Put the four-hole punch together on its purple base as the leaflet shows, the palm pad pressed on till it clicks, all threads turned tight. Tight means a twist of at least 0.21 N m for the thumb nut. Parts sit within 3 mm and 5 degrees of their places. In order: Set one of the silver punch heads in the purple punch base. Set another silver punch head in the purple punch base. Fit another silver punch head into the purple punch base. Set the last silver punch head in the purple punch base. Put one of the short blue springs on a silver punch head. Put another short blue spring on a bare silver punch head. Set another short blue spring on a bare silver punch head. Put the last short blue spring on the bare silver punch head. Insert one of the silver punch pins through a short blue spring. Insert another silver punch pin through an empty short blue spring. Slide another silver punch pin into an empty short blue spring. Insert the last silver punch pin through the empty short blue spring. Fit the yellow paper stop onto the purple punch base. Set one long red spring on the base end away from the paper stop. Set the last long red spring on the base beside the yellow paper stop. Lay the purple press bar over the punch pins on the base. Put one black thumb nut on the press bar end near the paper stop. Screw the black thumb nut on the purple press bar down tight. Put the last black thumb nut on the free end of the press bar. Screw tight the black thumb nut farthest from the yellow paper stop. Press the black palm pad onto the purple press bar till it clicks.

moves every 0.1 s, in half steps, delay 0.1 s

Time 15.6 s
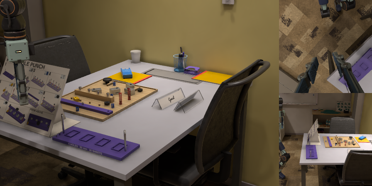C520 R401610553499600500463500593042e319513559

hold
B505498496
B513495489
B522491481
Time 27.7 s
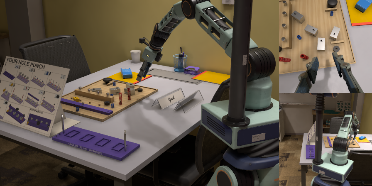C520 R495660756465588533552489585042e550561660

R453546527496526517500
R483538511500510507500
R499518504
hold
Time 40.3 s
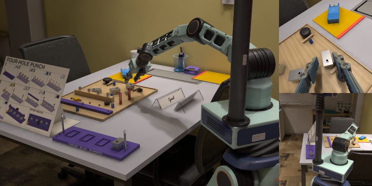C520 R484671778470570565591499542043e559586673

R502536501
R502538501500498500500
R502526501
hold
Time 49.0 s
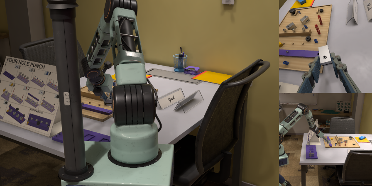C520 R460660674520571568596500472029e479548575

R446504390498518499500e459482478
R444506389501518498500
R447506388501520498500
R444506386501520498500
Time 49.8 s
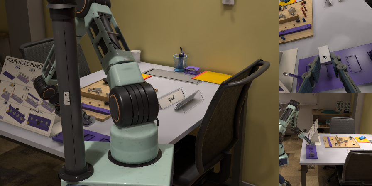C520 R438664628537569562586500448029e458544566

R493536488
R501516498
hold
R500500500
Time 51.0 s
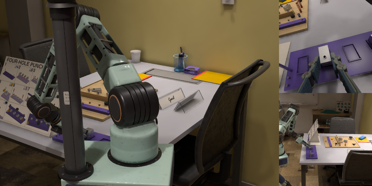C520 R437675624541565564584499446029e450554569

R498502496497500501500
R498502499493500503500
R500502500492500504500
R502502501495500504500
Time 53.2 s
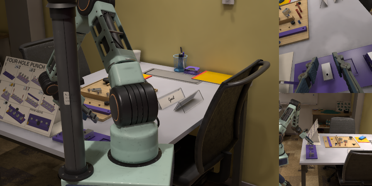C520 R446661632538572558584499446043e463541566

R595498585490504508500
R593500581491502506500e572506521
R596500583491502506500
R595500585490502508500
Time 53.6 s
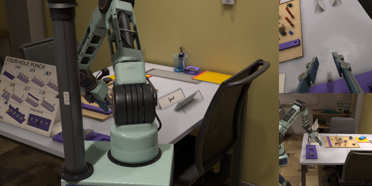C520 R466661650536579551582499443043e478541570

R593498583492502509500
R593500581492502509500
R595500582491502506500
R595498585491502506500
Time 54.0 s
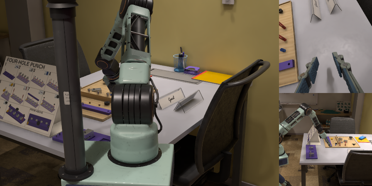C520 R487661668532584543581499442043e493547576

R593500583493502507500
R589500576493502507500
R578500566494502506500
R558500550496502502500
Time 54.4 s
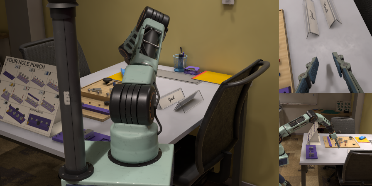C520 R506661686528589536580499440043e506561582

R537500531497500501500
R518498517500500500500
hold
hold
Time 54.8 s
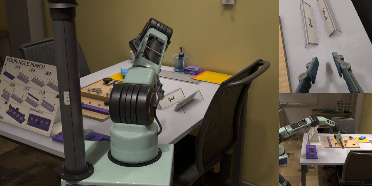C520 R513661692527590534580499439043e509571586

hold
hold
hold
B500501500
B499505500
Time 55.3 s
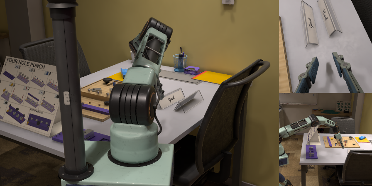C520 R513661692527590534580499439043e508571586

B497512499
B495520498
R498500499 B493526498
B492530498
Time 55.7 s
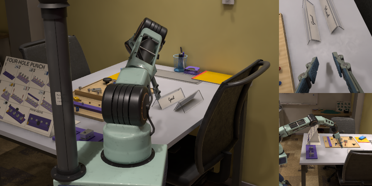C520 R508661691527590534579499439043e504571585

B492532498
B493532497
B493531497
B493529498
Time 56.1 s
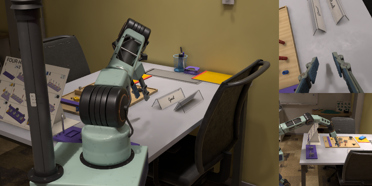C520 R495661689527590534579499439043e491570583

B494525498
B495519498
B497511499
hold
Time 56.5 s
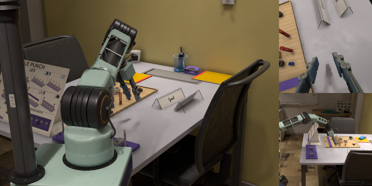C520 R486661688528590534578499438043e480570582

B500501500
B501503499
B502506497
B503508496
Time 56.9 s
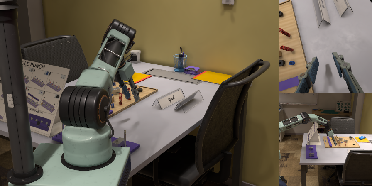C520 R485661688528590534578499438043e478570582

B504510495
B505512494
B505514493
B506517492
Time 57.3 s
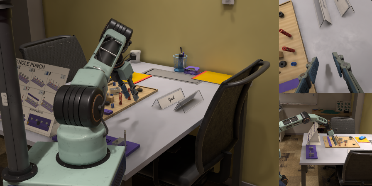C520 R484661690528590533577499437043e476570584

B507519491
B508520490
B508522490
B509523489
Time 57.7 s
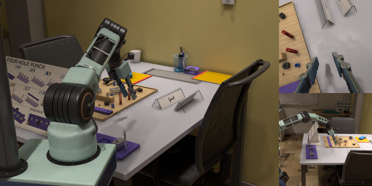C520 R482661694529590532576499434043e471570588

B510525488
B510527487
B511529486
B512531485
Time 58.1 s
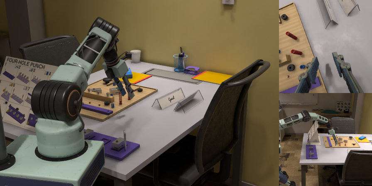C520 R479661699530590531573499432043e464570593

B512531484
B513533484
B513534483
B514536483
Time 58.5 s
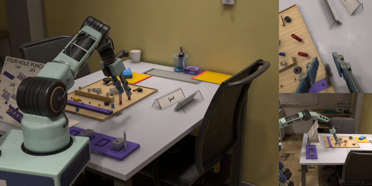C520 R476661705532590530570499428043e456570600

B514537482
B514538482
B515538481
B515538481
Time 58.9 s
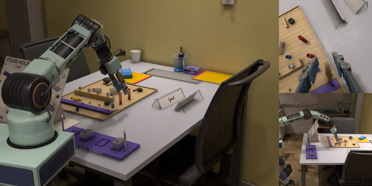C520 R472661712533590528566499425043e447570608

B516539481
B515539481
B515540481
B516540480
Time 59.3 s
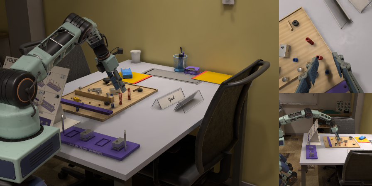C520 R470661720535590526561499421043e439570618

B516540480
B515540481
B515540481
B515539481
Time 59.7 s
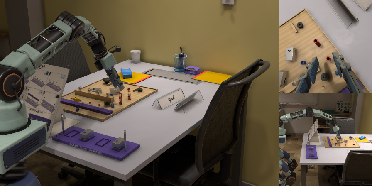C520 R467661729536590524556499417043e430570629

B516539481
B515539481
B515538481
B514537482
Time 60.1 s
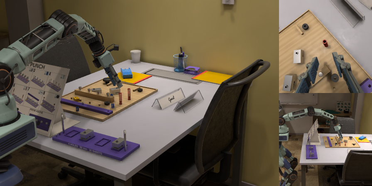C520 R465661737538590522551499414043e422570639

B514536483
B514535483
B514534483
B512532484
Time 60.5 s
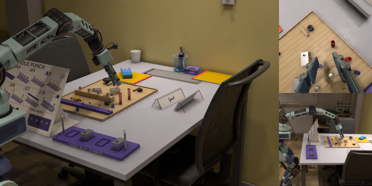C520 R464661745539590520547499412043e415570650

B512532484
B511530485
B511529486
B510527487
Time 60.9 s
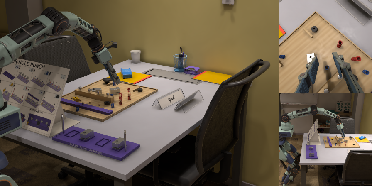C520 R463661752540590518542499409043e410570659

B510525488
B509523489
B508521490
R500500500 B507519491
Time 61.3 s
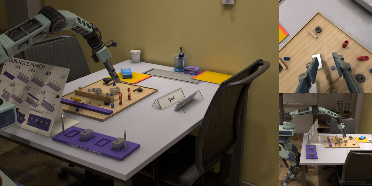C520 R462661757540590516539499408043e406570667

B507518491
B506516492
B505514493
B504511495
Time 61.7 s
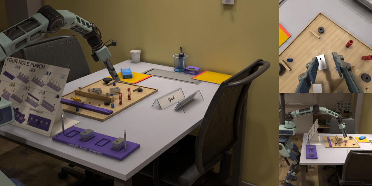C520 R462662761541590515537499407043e404571672

B504509496
B503507496
B502505497
B501503499
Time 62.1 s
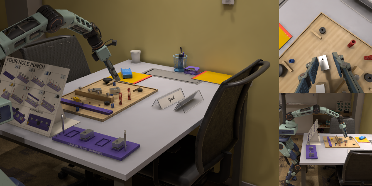C520 R462661763541590515536499407043e402571675

hold
hold
hold
R488522507500498500500
R476542511
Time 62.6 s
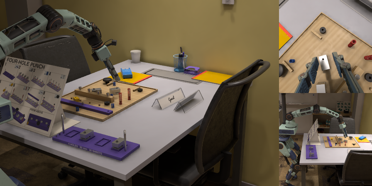C520 R462661763541590515535499407043e402571676

R475546512500498500500
R482534509500498500500
R491518503
hold
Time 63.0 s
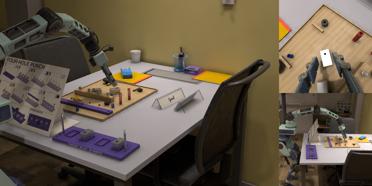C520 R458670765541590515537499407043e401574678

hold
R498518499500498500500
R498536496
R499538497
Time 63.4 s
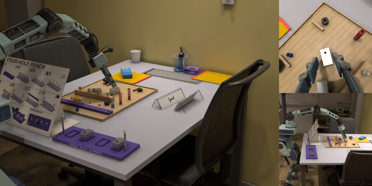C520 R457672765541590516538499407043e401575679

R500526500
hold
R500504500
hold
